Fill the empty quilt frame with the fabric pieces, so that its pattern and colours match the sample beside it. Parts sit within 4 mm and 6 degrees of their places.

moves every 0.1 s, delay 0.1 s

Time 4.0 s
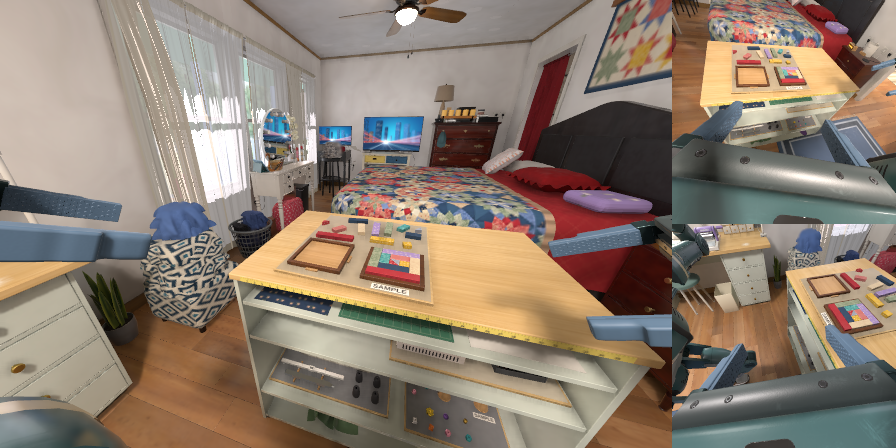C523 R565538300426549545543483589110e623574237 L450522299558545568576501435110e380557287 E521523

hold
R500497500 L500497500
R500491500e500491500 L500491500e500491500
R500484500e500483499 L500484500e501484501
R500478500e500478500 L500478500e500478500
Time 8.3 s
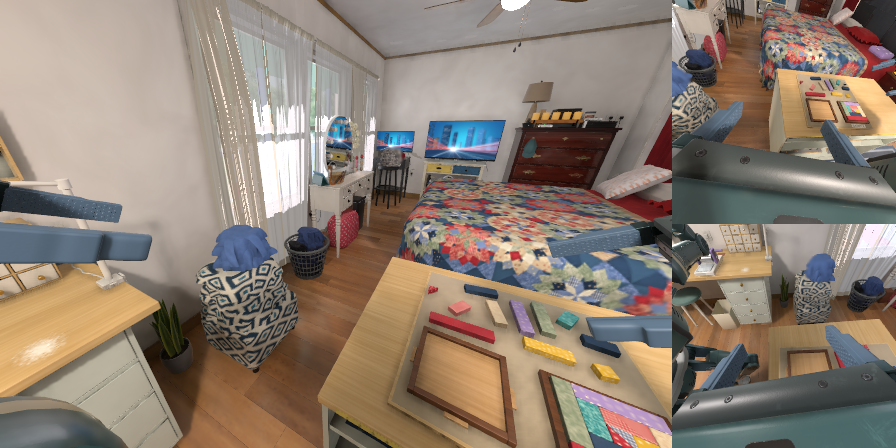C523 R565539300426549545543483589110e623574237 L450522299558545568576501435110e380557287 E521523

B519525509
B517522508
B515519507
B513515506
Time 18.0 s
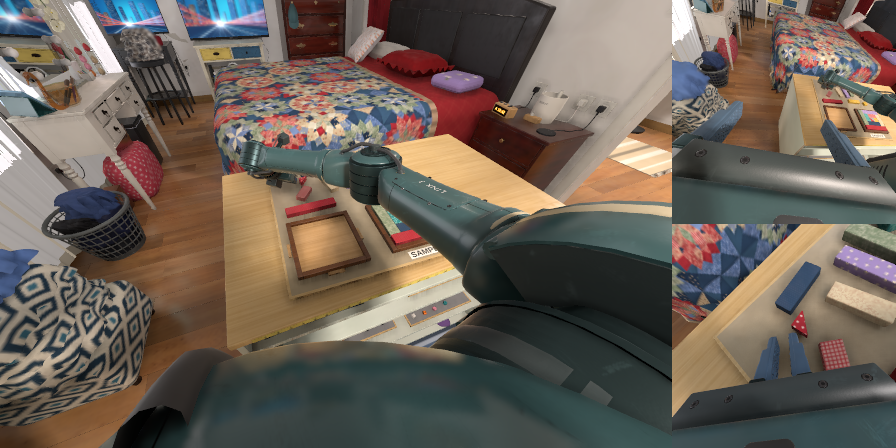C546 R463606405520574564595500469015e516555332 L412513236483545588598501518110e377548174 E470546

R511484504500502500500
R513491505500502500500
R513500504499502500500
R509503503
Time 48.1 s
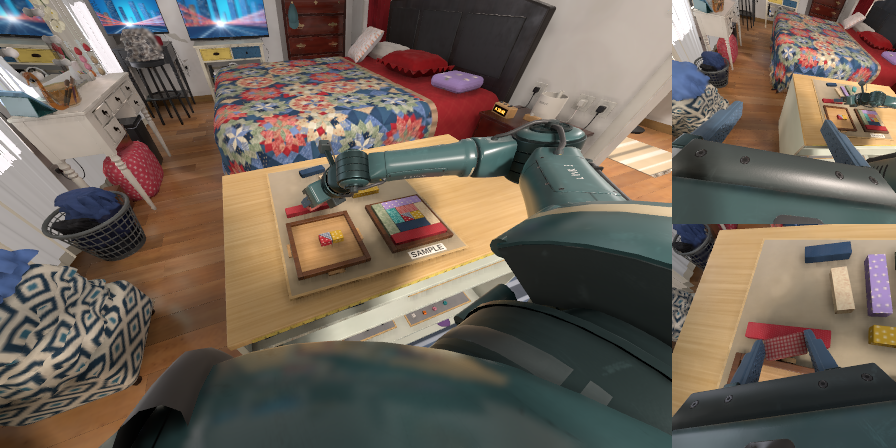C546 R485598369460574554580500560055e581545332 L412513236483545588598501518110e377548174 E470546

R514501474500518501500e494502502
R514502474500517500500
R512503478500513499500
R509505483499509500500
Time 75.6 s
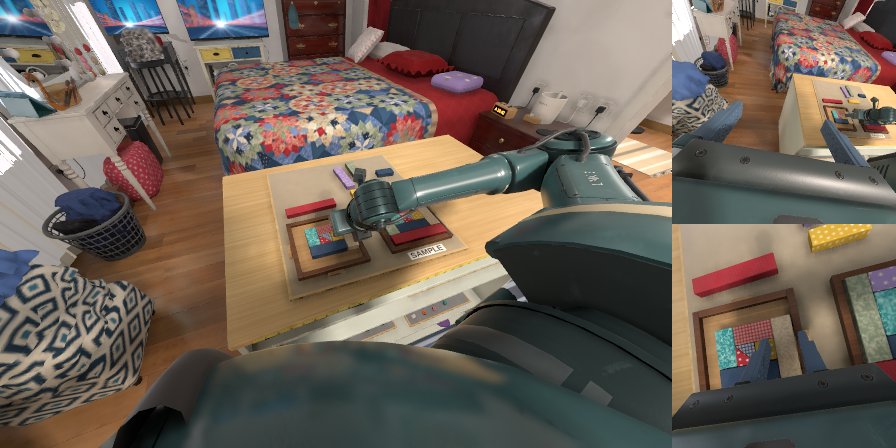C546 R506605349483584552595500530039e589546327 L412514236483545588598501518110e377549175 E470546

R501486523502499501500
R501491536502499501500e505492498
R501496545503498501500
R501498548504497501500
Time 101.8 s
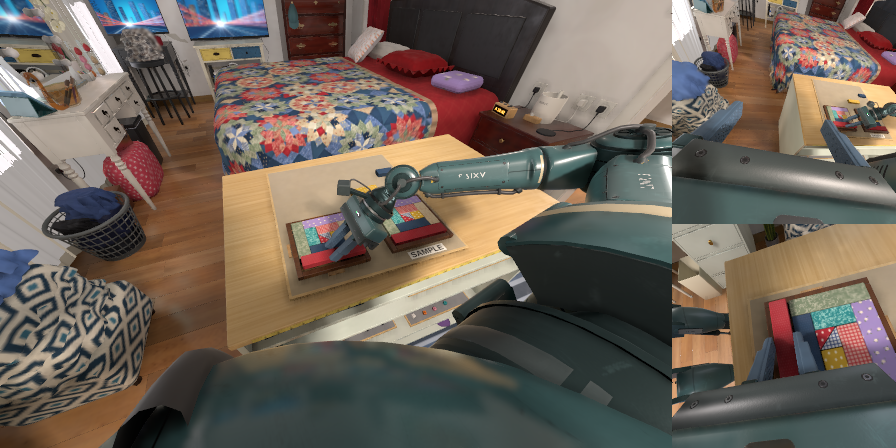C546 R496602328436575480470500595027e601541318 L412513236483545588598501518110e377548175 E470546

R500504500502500497500
R499503499501500497500
R498501499500500499500
R499501500500500502500
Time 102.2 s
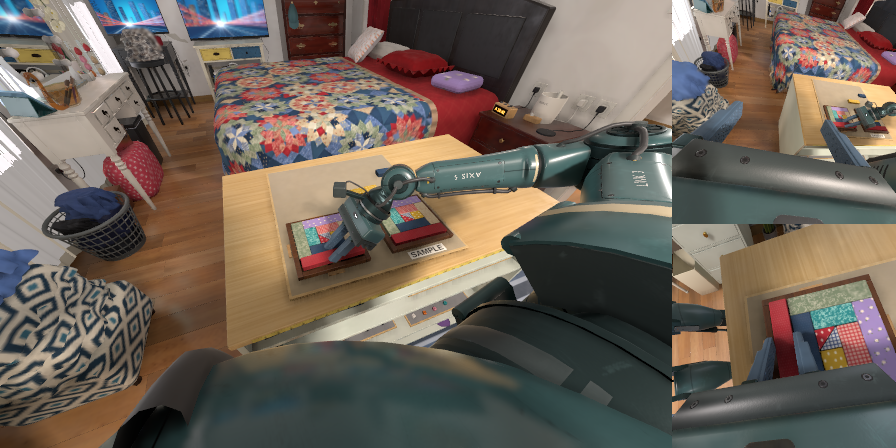C546 R496603328439577481470500595027e599541320 L412513236483545588598501518110e377549175 E470546

R500501500499500503500
R500501500499500503500
R500501500499500502512
hold
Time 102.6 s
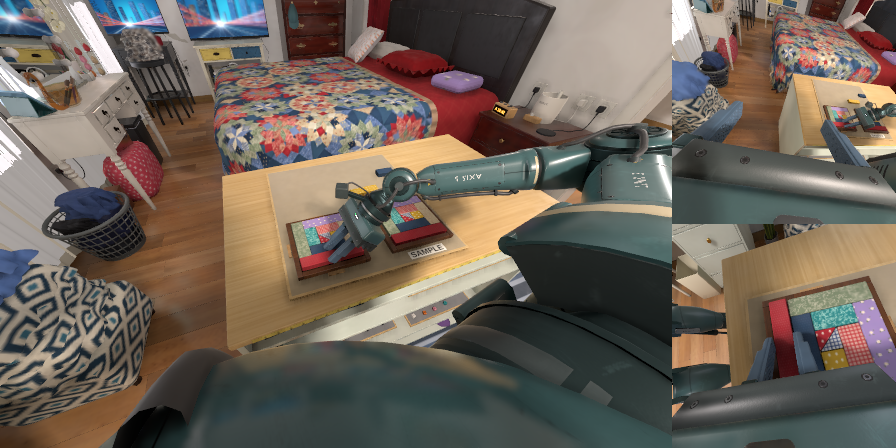C546 R495604328436574480470499595027e600541319 L412513236483545588598501518110e377549175 E470546

hold
hold
hold
hold
R500491500500500500540
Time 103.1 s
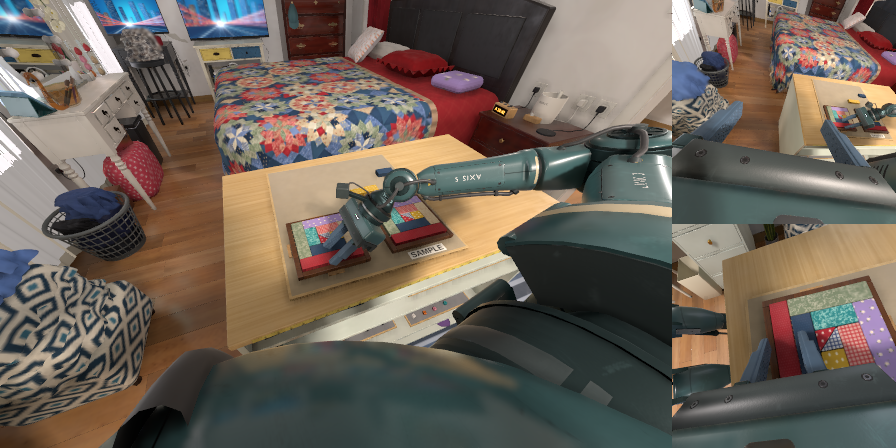C546 R496604328436574480470500595039e600541319 L412513236483545588598501518110e377549175 E470546

R501480501500500500540
R502470503500500500540
R504465505500500500540
R509462509500500500540
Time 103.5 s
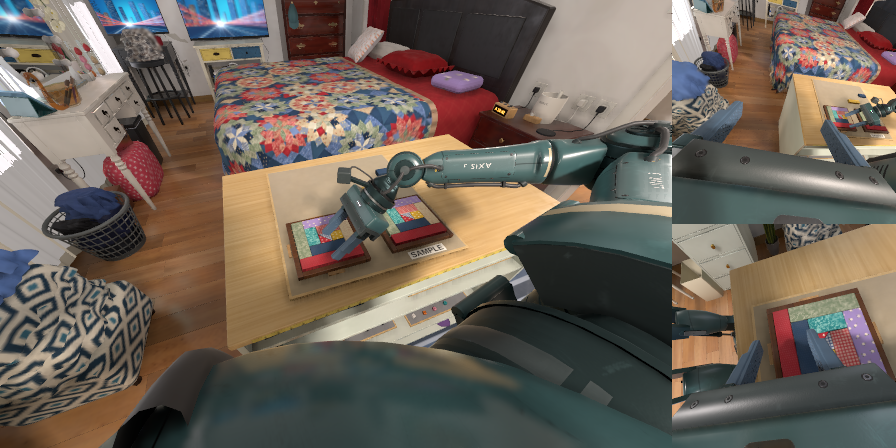C546 R496594328436574480470500595067e602540318 L412513236483545588598501518110e377549175 E470546

R513463512500500500539
R513472513
R510482511
R506490507
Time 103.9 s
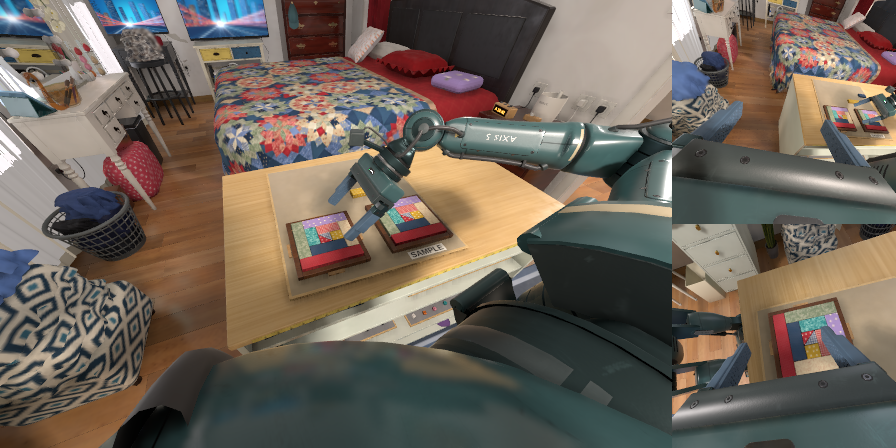C546 R502580333436574481471500596103e605538314 L412513236483545588598501518110e377549175 E470546

R503495503
hold
hold
hold
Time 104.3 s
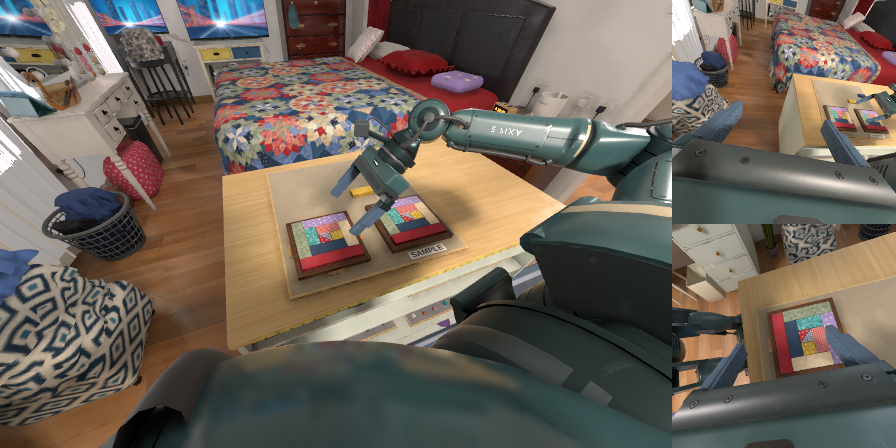C546 R503578335436574480470500596110e606537313 L412513236483545588598501518110e377549175 E470546

hold
hold
hold
hold
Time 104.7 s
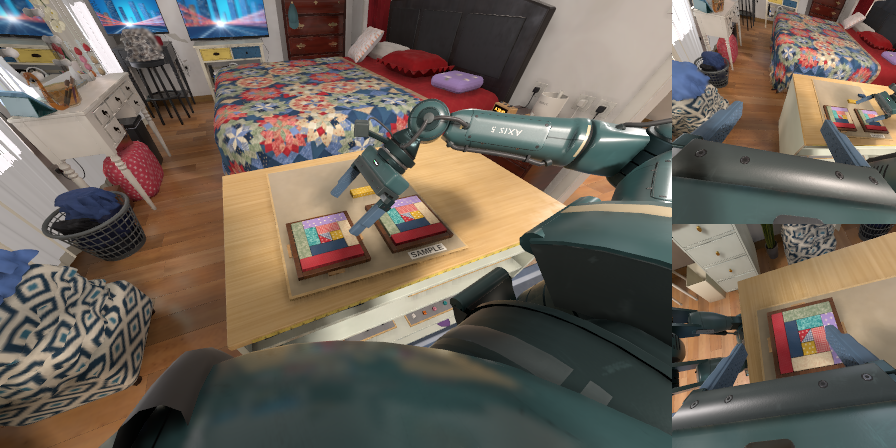C546 R503578335436574480470500596110e606537313 L412513236483545588598501518110e377549175 E470546

hold
hold
hold
hold
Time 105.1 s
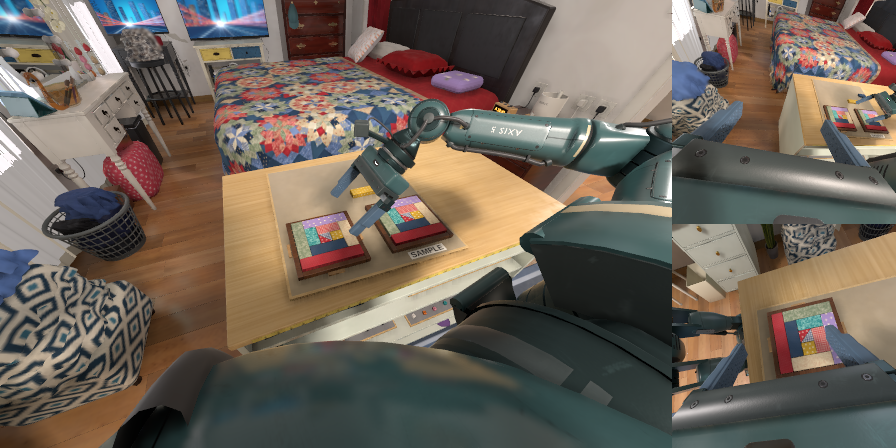C546 R503578335436574480470500596110e606537313 L412513236483545588598501518110e377549175 E470546

done
